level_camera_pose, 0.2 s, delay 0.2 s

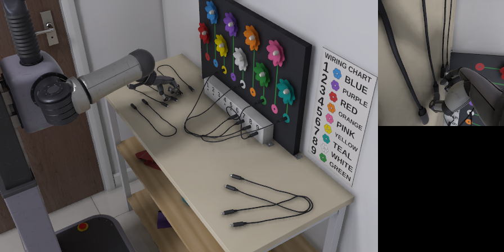R -114 1005 1467, 48 77 -41, 70 -5 72, 13, tips 14 22 90, 15 57 92, 5 36 62, -8 34 56. Base. Camera 1013, -3 62 79, 100 6 0
R471751617548577459570495572013t500500500i500500500m500500500r500500500 B500500500

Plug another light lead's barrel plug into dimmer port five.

R471753617548578459570495572012
